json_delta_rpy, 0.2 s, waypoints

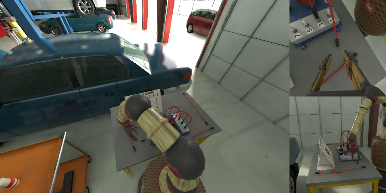R 434 124 80, -23 -27 -93, -89 46 8, 42. Base. Camera 55 169 1006, 66 -23 -71, -32 -95 0

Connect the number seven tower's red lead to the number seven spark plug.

{"arm": {"position": {"x": -9.5, "y": -17.2, "z": -8.5}, "rotation": {"roll": -1.0, "pitch": 0.7, "yaw": 0.8}}, "base": {"forward": 0.0, "left": 0.1, "turn_left": 0.0}}
